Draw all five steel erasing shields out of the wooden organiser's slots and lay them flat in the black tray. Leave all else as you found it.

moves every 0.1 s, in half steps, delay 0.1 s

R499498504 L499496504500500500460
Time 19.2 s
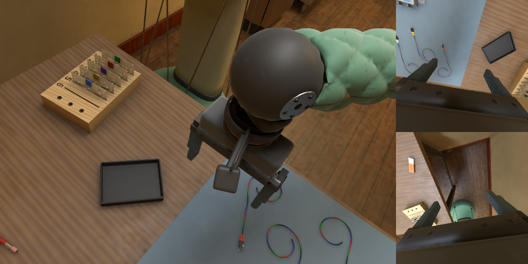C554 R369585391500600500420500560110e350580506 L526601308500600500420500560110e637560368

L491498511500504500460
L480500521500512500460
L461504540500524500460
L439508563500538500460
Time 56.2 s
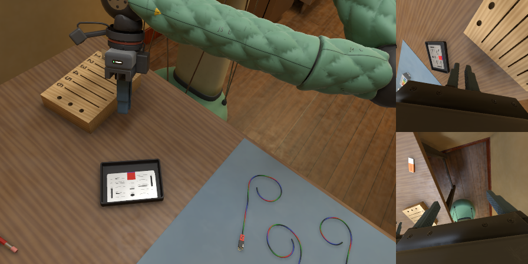C554 R369585391500600500420500560110e350580506 L479623362500593463517537592014e602579357

L471478617537532492500
L473484614536532494500
L476494601532528496500
L483500582526524496500
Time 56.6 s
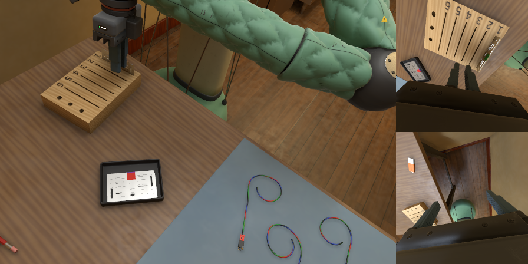C554 R369585391500600500420500560110e350580506 L473619386499599489541510591014e592583356

L490500552516514497500
L495500523508506497500
hold
L501498504
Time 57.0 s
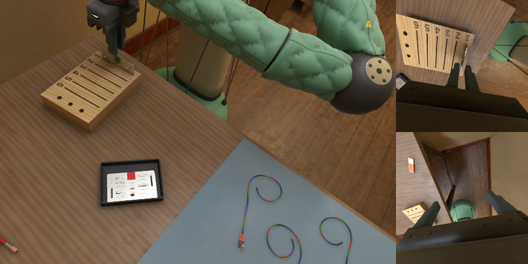C554 R369585391500600500420500560110e350580506 L471620395501600499549500587014e589585356

hold
hold
L500512500501500502500
L500526500
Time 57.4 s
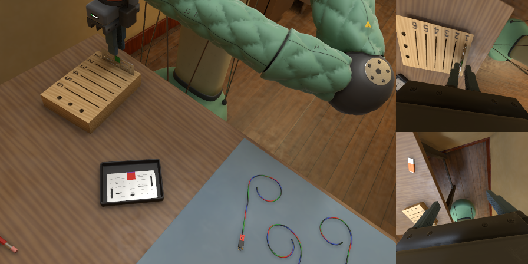C554 R369585392500600500420500560110e350580506 L471620395500600499549500587014e589585357

L501532502
L501532502
L501524502
L501512502
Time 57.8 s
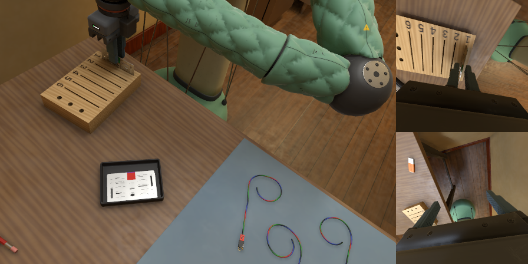C554 R369585391500600500420500560110e350580506 L471628395500600500549500587014e591588358

hold
hold
L499496503500500500485
hold
hold
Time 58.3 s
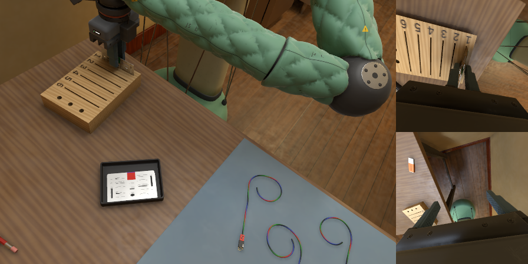C554 R369585391500600500420500560110e350580506 L471629395500600500549500587014e591588358

hold
hold
hold
L501484502
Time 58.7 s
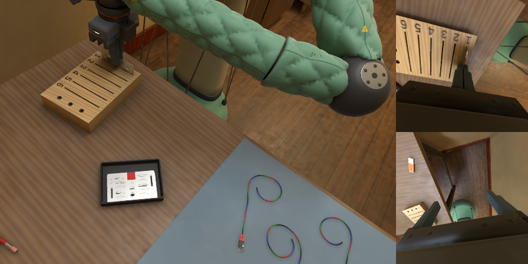C554 R369585391500600500420500560110e350580506 L471629395500600500549500587000e591588358

L501468502
L501448502
L503434501498498501500e487472485
L504438488496496501500
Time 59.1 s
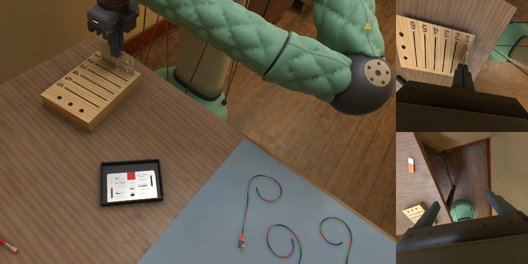C554 R369585391500600500420500560110e350580506 L471619395500600499549501587000e589584356

L508452468490492501500
L515480438482482502500
L523504410474476504500
L527516398472474505500
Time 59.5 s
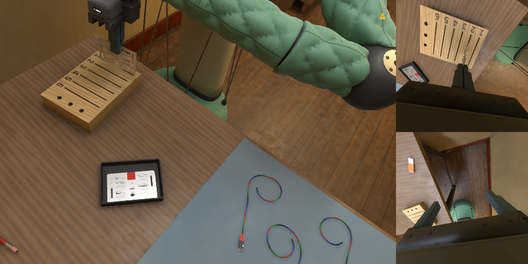C554 R369585391500600500420500560110e350580506 L474614381498599487538513592000e595578355

L527518392470472506500
L527518390468470504500
L527518392468470504500
L529518389466470505500
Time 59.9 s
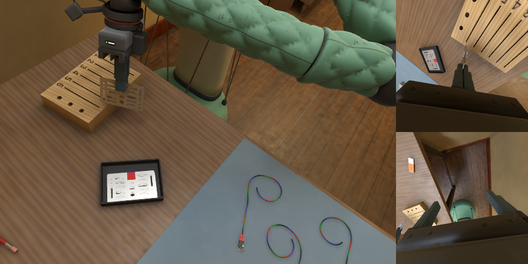C554 R369585391500600500420500560110e350580506 L480619357500594465516535592000e604576357

L527516392466472507500
L529516391468470506500e511498503
L529516398470472504500e500500500
L525512410472476503500
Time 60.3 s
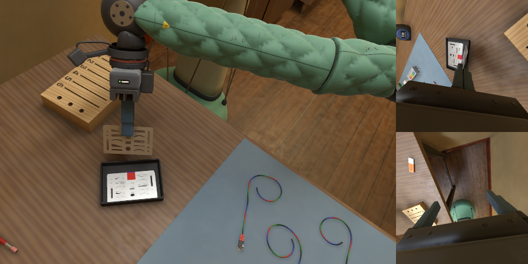C554 R369585391500600500420500560110e350580506 L487623330508582443493558581000e609575358

L520510428476480504500
L511504458486488503500
L504500486494496500500
hold
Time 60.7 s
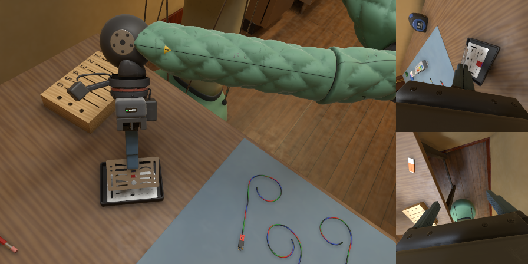C554 R369585391500600500420500560110e350580506 L489625322511577437486564575000e609576358

L501496502498500501500
L501496502
hold
L499500503
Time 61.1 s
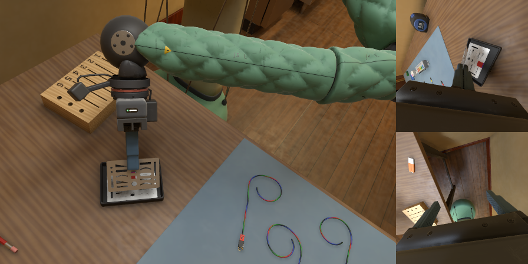C554 R369585391500600500420500560110e350580506 L489625322511576436486565575000e610576359

L496510501
L496522499
L497524499502500499500
L500520500
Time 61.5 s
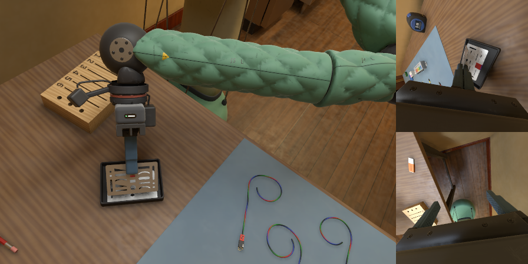C554 R369585391500600500420500560110e350580506 L489629321511577437486564575000e609577359

L501512502
L501506502498500501514
L499500503
hold
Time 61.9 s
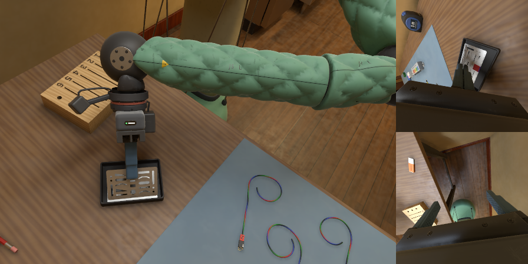C554 R369585391500600500420500560110e350580506 L489632321511576437486564575002e609578359

hold
L499498504
L499506509
L499516515
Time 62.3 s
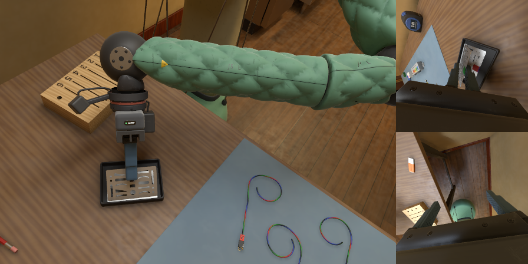C554 R369585391500600500420500560110e350580506 L489633322511576436486564575014e609579359

L497520518
L496518518
L496510520
L497500522
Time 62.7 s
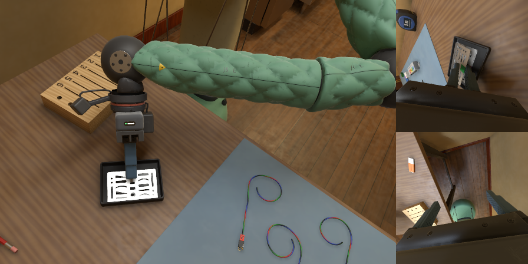C554 R369585391500600500420500560110e350580506 L488637325511576436486564575014e608581360

L499496515
hold
hold
L498486507e487496494
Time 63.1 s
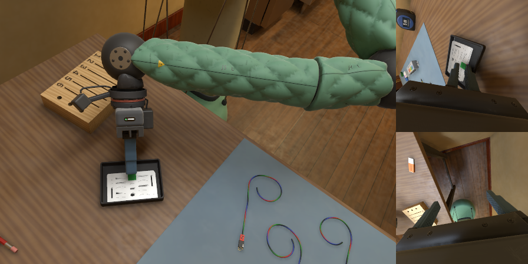C554 R369585391500600500420500560110e350580506 L488637327511576437486564575014e608582360

L498472513500500500540
L497446518500500500540
L496422520500500500540
L497402516500500500540
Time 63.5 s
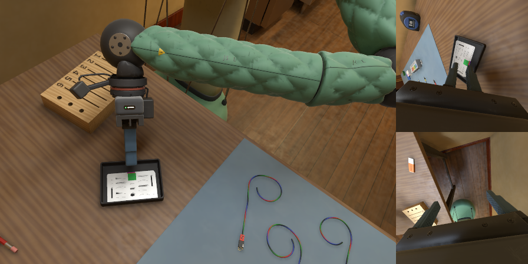C554 R369585391500600500420500560110e350580506 L487626330511576436486564575042e607578359

L498394507499500498540e486468484
L499404503499500498540e484468484
L499428503500500500529e485478488
L501458502
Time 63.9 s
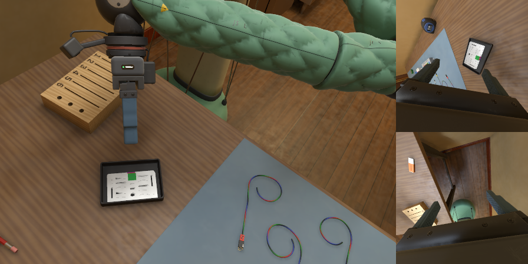C554 R369585391500600500420500560110e350580506 L487607331511576436487564575110e607571356

L501480502
hold
hold
hold
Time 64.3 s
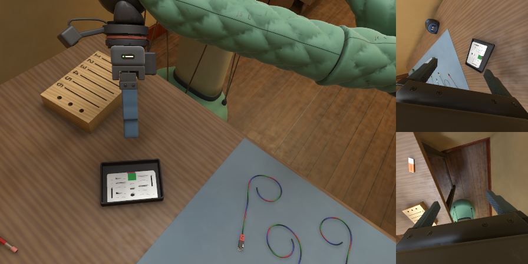C554 R369585391500600500420500560110e350580506 L487605330511576436486564575110e607570356

hold
hold
hold
hold
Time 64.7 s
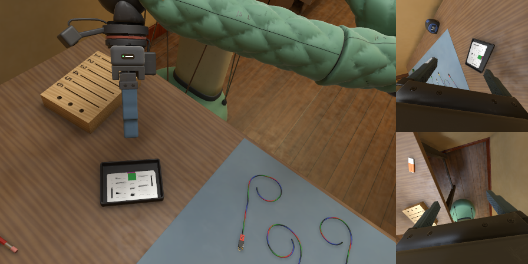C554 R369585391500600500420500560110e350580506 L487605330511576436487564575110e607570356

hold
hold
hold
hold
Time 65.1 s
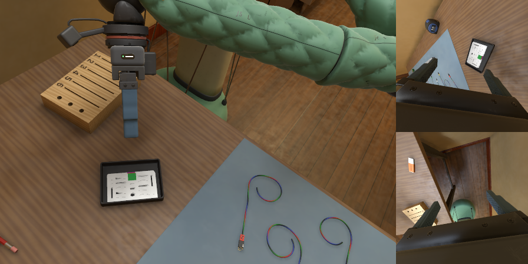C554 R369585391500600500420500560110e350580506 L487605330511576436487564575110e607570356

done
